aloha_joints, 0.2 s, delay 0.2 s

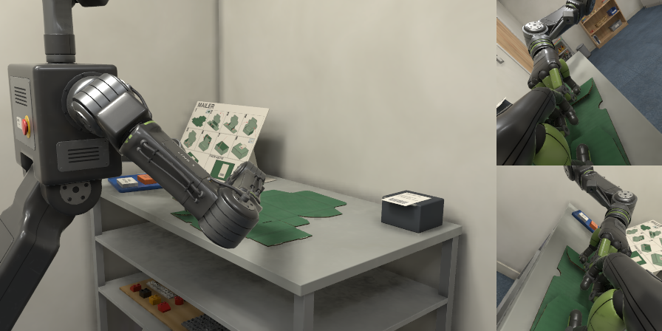R joints 34 42 -55 108 93 -51 -52, 371 -32 14, 1 35 -94, 1 94 35, 17, tips 17 23 106, 18 66 106, 6 43 71, -10 40 63, -21 40 57. L joints 36 45 -57 107 96 -51 -55, 375 51 13, 0 -33 -94, 0 94 -33, 17, tips 17 -23 105, 18 -66 106, 6 -43 72, -10 -41 64, -21 -39 58. Torso joints 432. Base. Camera -295 -1203 442, 55 81 -20, 83 -56 0
[0.636, 0.779, -0.987, 1.866, 1.684, -0.888, -0.953, 0.17, 0.017, -0.023, 0.105, 0.018, -0.066, 0.106, 0.006, -0.043, 0.072, -0.010, -0.041, 0.064, -0.021, -0.039, 0.058, 0.602, 0.733, -0.959, 1.881, 1.621, -0.885, -0.908, 0.18, 0.017, 0.023, 0.106, 0.018, 0.066, 0.106, 0.006, 0.043, 0.071, -0.010, 0.040, 0.063, -0.021, 0.040, 0.057, 0.432, 0.000, 0.000, 0.000]

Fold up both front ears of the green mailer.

[0.629, 0.766, -0.991, 1.850, 1.686, -0.882, -0.967, 0.12, 0.017, -0.026, 0.107, 0.017, -0.069, 0.108, 0.006, -0.043, 0.074, -0.010, -0.041, 0.064, -0.021, -0.040, 0.058, 0.601, 0.719, -0.967, 1.868, 1.615, -0.882, -0.912, 0.13, 0.017, 0.026, 0.107, 0.017, 0.069, 0.109, 0.006, 0.043, 0.074, -0.010, 0.040, 0.065, -0.021, 0.040, 0.058, 0.432, 0.000, 0.000, 0.000]
